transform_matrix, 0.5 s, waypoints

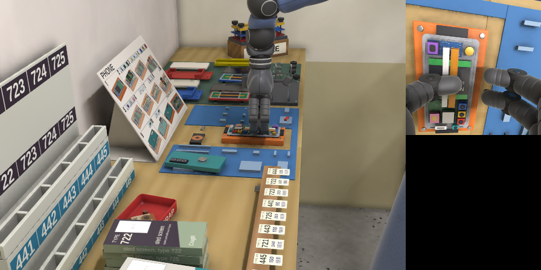R 737 -308 35, -8 11 -99, -60 79 14, 25, tips 0 -26 162, 15 22 160, -15 21 160. Camera -144 774 657, 65 -64 -41, -71 -70 -4
matrix: -0.793 -0.604 -0.083 0.737 -0.610 0.785 0.107 -0.308 0.001 0.135 -0.991 0.035; gripper: 0.025; thumb: 0.000 -0.026 0.162; index: 0.015 0.022 0.160; middle: -0.015 0.021 0.160

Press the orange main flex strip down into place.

matrix: -0.794 -0.602 -0.089 0.737 -0.608 0.786 0.110 -0.308 0.004 0.142 -0.990 0.041; gripper: 0.016; thumb: 0.000 -0.019 0.157; index: 0.015 0.018 0.159; middle: -0.015 0.017 0.159
